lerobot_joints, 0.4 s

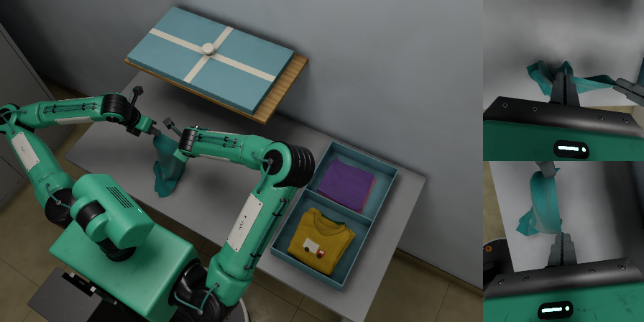R joints 131 9 -117 116 98 -30 17, 456 133 242, 23 50 -84, 97 -6 23, 2. L joints 95 72 -78 135 92 -80 -115, 457 257 243, 33 -23 -92, -4 -97 23, 2. Torso joints 583. Base. Camera -51 -509 1452, 39 32 -86, 52 -85 -8
{"right_j1.pos": 131.3, "right_j2.pos": 8.8, "right_j3.pos": -117.1, "right_j4.pos": 116.4, "right_j5.pos": 97.8, "right_j6.pos": -30.4, "right_j7.pos": 16.9, "right_grip.pos": 2, "left_j1.pos": 95.2, "left_j2.pos": 71.7, "left_j3.pos": -77.6, "left_j4.pos": 135.0, "left_j5.pos": 91.9, "left_j6.pos": -80.3, "left_j7.pos": -115.3, "left_grip.pos": 2, "t1.pos": 583.2, "forward.pos": 0.0, "left.pos": 0.0, "turn_left.pos": 0.0}

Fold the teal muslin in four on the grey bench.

{"right_j1.pos": 129.1, "right_j2.pos": 7.2, "right_j3.pos": -121.2, "right_j4.pos": 115.1, "right_j5.pos": 89.1, "right_j6.pos": -27.6, "right_j7.pos": 21.7, "right_grip.pos": 0, "left_j1.pos": 90.9, "left_j2.pos": 70.6, "left_j3.pos": -79.9, "left_j4.pos": 134.3, "left_j5.pos": 83.4, "left_j6.pos": -75.5, "left_j7.pos": -114.9, "left_grip.pos": 0, "t1.pos": 583.2, "forward.pos": 0.0, "left.pos": 0.0, "turn_left.pos": 0.0}
